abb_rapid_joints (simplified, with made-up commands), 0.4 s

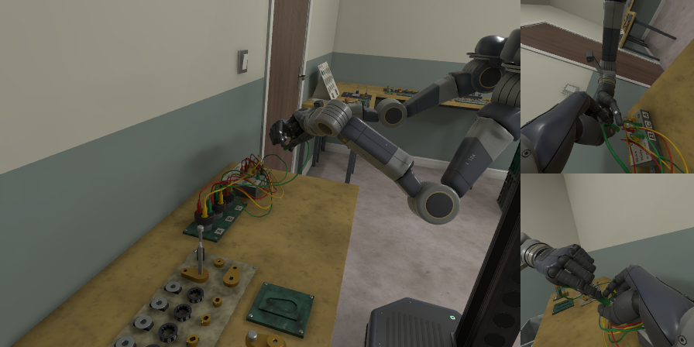R joints -13 64 1 13 89 -69 -52, 627 146 994, -35 82 -46, 70 55 46, 7, tips 15 31 125, 16 61 125, 6 45 63, -10 43 56, -22 42 51. L joints 34 40 -30 85 70 -72 -82, 608 157 1010, 61 -20 -77, -13 93 -35, 0, tips 15 -39 125, 16 -57 126, 7 -44 67, -10 -42 59, -22 -40 54. Torso joints 601. Base. Camera 384 1116 1333, 29 -87 -40, -94 -34 6
T_ROB_R: MoveAbsJ [-12.6,64.4,0.9,12.7,88.6,-68.8,-51.8], v10, fine, tool0;
T_ROB_R: g_MoveTo 6.9;
T_ROB_R: Set_thumb [14.8,31.0,124.6];
T_ROB_R: Set_index [16.1,60.8,125.4];
T_ROB_R: Set_middle [6.4,44.9,63.1];
T_ROB_R: Set_ring [-10.2,42.6,55.6];
T_ROB_R: Set_little [-22.0,42.2,51.0];
T_ROB_L: MoveAbsJ [34.1,39.7,-30.2,84.8,70.1,-72.1,-82.2], v10, fine, tool0;
T_ROB_L: g_MoveTo 0.0;
T_ROB_L: Set_thumb [14.9,-39.4,124.8];
T_ROB_L: Set_index [15.9,-56.7,126.0];
T_ROB_L: Set_middle [6.6,-44.1,66.8];
T_ROB_L: Set_ring [-9.7,-41.9,59.5];
T_ROB_L: Set_little [-21.6,-40.2,53.9];
Set_torso [601.4];
Set_base [0.0,0.0,0.0];

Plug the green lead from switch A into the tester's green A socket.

T_ROB_R: MoveAbsJ [-10.5,66.2,0.7,11.2,88.0,-70.7,-51.8], v60, fine, tool0;
T_ROB_R: g_MoveTo 8.6;
T_ROB_R: Set_thumb [15.0,30.6,124.5];
T_ROB_R: Set_index [15.6,62.6,125.4];
T_ROB_R: Set_middle [6.4,43.3,71.8];
T_ROB_R: Set_ring [-10.1,40.8,62.7];
T_ROB_R: Set_little [-21.4,40.5,55.2];
T_ROB_L: MoveAbsJ [34.0,39.7,-30.2,84.8,69.8,-71.9,-81.8], v10, fine, tool0;
T_ROB_L: Set_thumb [15.8,-46.3,122.8];
T_ROB_L: Set_index [17.0,-50.0,123.9];
T_ROB_L: Set_middle [6.6,-44.1,66.9];
T_ROB_L: Set_ring [-10.1,-41.5,58.6];
T_ROB_L: Set_little [-21.3,-40.4,53.7];
Set_base [0.1,0.1,0.0];
